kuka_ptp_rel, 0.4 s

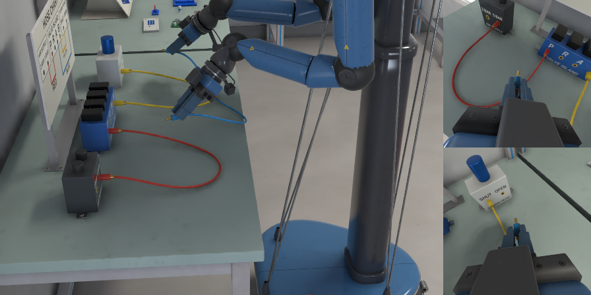R joints 4 -17 114 -19 -52 25, 478 -297 105, 68 -29 -68, -39 -92 1, 13. L joints -33 -14 111 -41 -71 61, 457 139 106, 68 30 -66, 40 -92 -1, 13. Torso joints 801. Base. Camera 404 1661 914, -3 -86 -52, -100 5 -2

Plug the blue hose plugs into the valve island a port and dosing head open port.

R: PTP_REL {A1 13.99, A2 10.51, A3 -8.83, A4 30.36, A5 -1.61, A6 -41.04}
R: GRIP(0.0)
L: PTP_REL {A1 2.64, A2 10.71, A3 -9.52, A4 12.65, A5 10.42, A6 -20.34}
L: GRIP(0.0)
